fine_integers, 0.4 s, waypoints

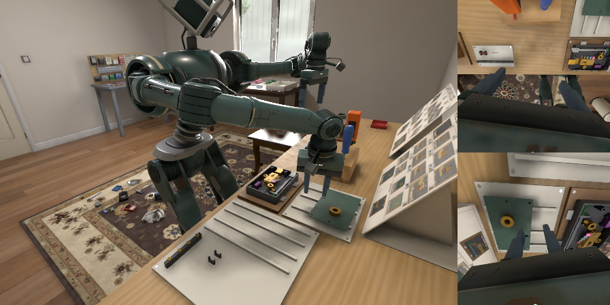R 541 -60 69, -5 15 -99, -96 -28 0, 38. L 401 237 245, -1 0 -100, -22 -98 0, 110. Base. Camera 699 -649 454, -57 71 -42, 79 61 -3
54067,-6017,6925,-24407,18223,1901,3773,40079,23683,24539,-31210,3448,146,11000,0,0,0

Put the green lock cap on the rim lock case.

56221,-5816,6972,-30131,8203,953,3773,40076,23698,24557,-31211,3446,149,11000,4,-14,0
